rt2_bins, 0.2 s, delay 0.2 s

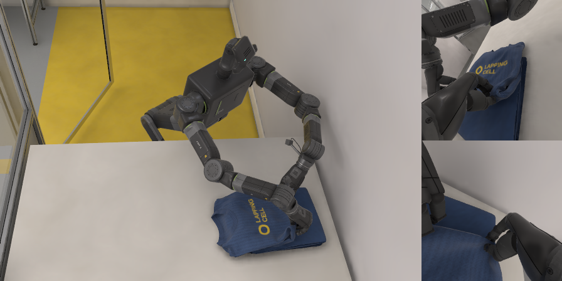R 732 -206 894, -2 -2 -100, 80 61 -3, 3, tips 16 29 124, 22 47 125, 7 47 125, -13 47 122, -28 49 109. L 586 -117 895, 0 -5 -100, -9 99 -5, 1, tips 13 -47 124, 21 -64 125, 4 -63 125, -13 -57 122, -28 -59 109. Base. Camera 1081 -1175 2465, -43 49 -76, 68 73 8

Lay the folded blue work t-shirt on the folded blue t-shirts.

0 130 133 128 128 128 126 255 128 128 128 128 128 128 128 128 128 128 128 128 128 128 128 131 132 128 130 128 130 255 128 128 128 128 128 128 128 128 128 128 128 128 128 128 128 128 128 128
